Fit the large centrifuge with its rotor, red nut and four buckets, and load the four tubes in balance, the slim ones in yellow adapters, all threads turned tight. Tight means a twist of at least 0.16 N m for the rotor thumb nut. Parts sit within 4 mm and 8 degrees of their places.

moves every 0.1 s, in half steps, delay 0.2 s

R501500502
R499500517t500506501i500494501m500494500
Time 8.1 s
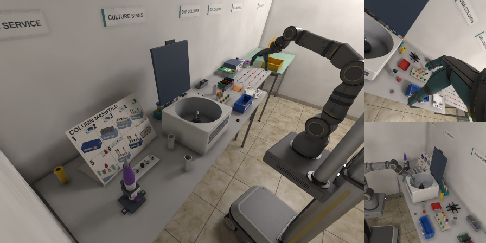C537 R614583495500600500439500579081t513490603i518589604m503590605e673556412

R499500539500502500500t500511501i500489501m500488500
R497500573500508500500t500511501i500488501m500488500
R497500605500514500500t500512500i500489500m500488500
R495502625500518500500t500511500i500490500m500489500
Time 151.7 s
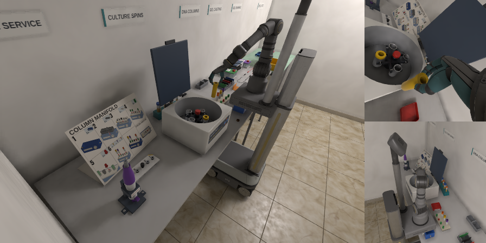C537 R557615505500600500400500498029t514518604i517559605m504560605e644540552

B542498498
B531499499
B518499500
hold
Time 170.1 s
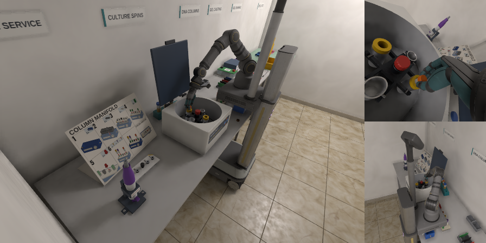C537 R521648483499600500447499415016t513525605i517553605m503553605e581559553

hold
hold
Rt500505499i500498499m500498499
R500500502t501500500i500501500m500499500
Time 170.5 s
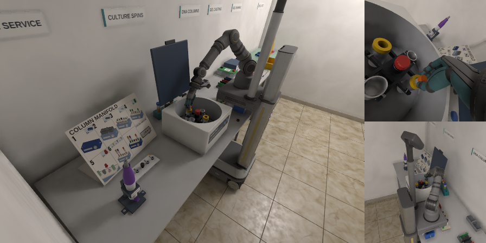C537 R521648484499600500447499416016t512525604i517553605m503554605e581559553

Rt500499500m500501500
R500496502t500498500i500502500m500502500
R500484502t500498500i500502500m500503500
R500470502t500497500i500503500m500503500
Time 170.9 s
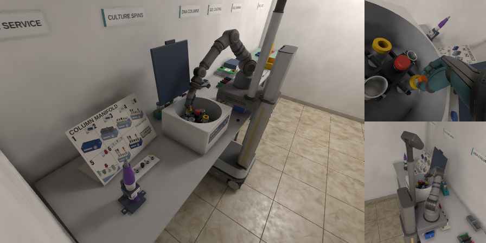C537 R521648484499600500447499416018t512524604i517554605m503555606e581559553

R502456508t500492500i500508500m500508500
R507452520t500488500i500512500m500512500
R519456547500496500500
R528466575500494500500t501493500i500507500m501506500
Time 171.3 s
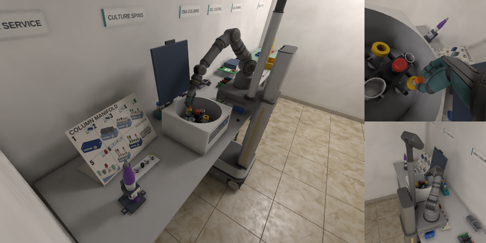C537 R521644484499600500447499416025t512521604i518558605m503558606e583557553

R535476596500492500500
R538484606500492500500
R538490608500492498500
R538496610500492498500
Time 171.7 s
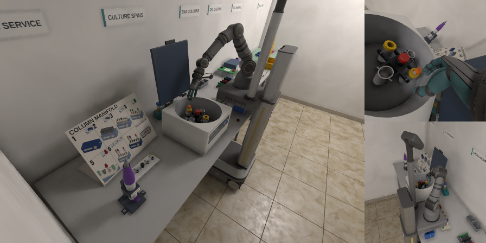C537 R526637496498600500449499414045t513510604i518569605m503568606e589551562

R538498612500492498500e553478551
R538498614500492500500e556480541
R534500612502492500500e554484533
R528502613502494498500e548490531
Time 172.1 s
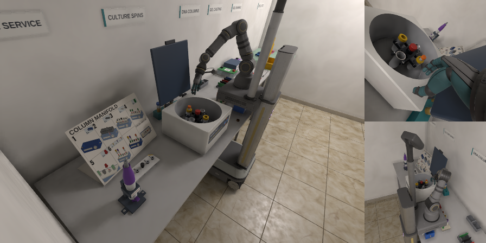C537 R533636515498600500453499412046t513510604i518569605m504568606e597547574

R520508613500494498500e536496530
R510510612500494498500e522500533
R490514605
R469518594
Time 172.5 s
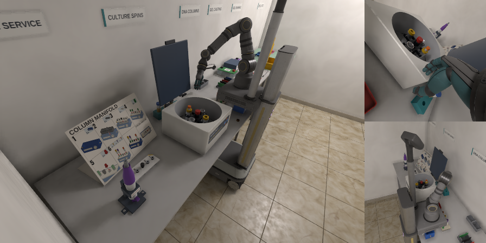C537 R537637535498600500457499410046t513510604i518569605m504568606e606545580

R442522575500498498500
R421524554
R405526525500498498500
R398524498
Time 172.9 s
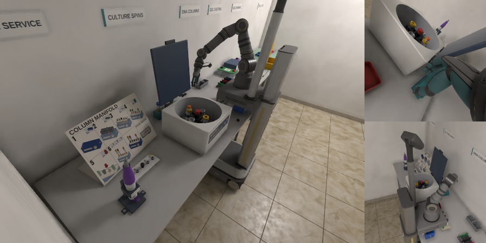C537 R531640550499600499459499409046t513510604i518569605m504568606e604548588

R394522470502498500500
R389520448
R390520434500498502500
R394518426500498502500
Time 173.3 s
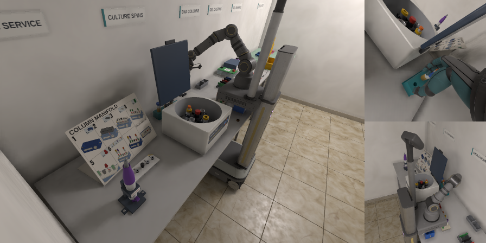C537 R513645550500600500460500408046t513510604i518569605m504568606e589558591

R406518427500498502500
R422520434
R447524451
R468526470
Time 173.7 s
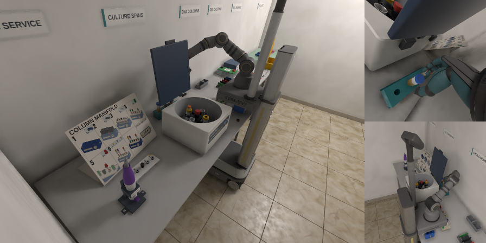C537 R495649537501600500462500408046t513510604i518569605m504568606e573570583

R485518487
hold
hold
hold
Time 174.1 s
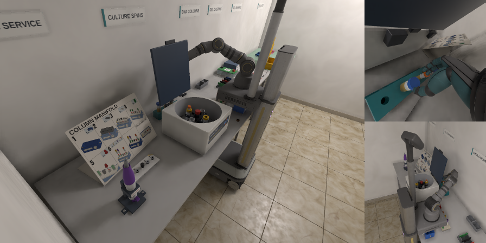C537 R490653532500600500461500408046t513510604i518569605m504568606e567578578

R502498502500498500500
hold
R502510504t500501500i500499500m500499500
R502530506
R504544508
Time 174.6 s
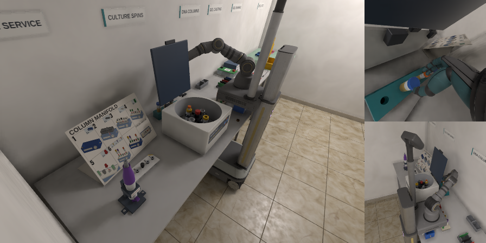C537 R490653532500600500462500407046t513510604i518569605m504568606e567578578

R502546506
R502532504
hold
hold
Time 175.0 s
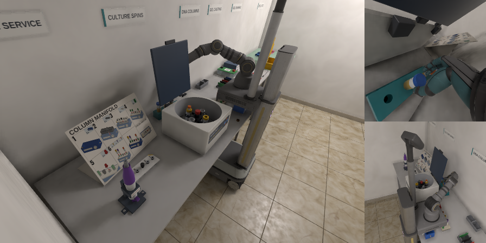C537 R490660533500600500462500407044t513511604i518568605m504568606e566581578

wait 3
Rt500505500i500495500m500494500
hold
Ri500495500
Rt500504500i500495500m500494500
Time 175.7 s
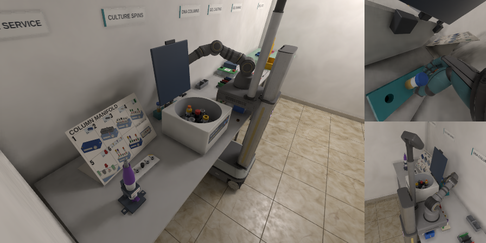C537 R490661533500600500462500407043t513511604i518567605m504567606e566582579

Rt500504500i500495500m500494500
Rt500504500i500495500m500494500
Rt500499500i500495500m500499499
Rt500503500i500499500m500498499
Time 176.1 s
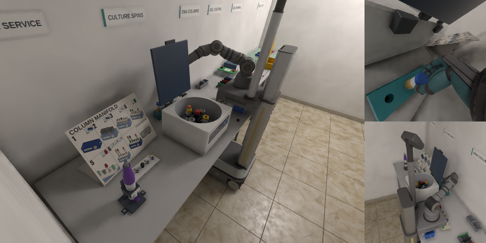C537 R490661533500600500462500407031t513516605i517561605m504559606e566582579

Rt500509498i500497499m500496498
Rt501515497i500494498m500495498
R502490502t501515496i500493498m500494498
R500470502t501514497i500492498
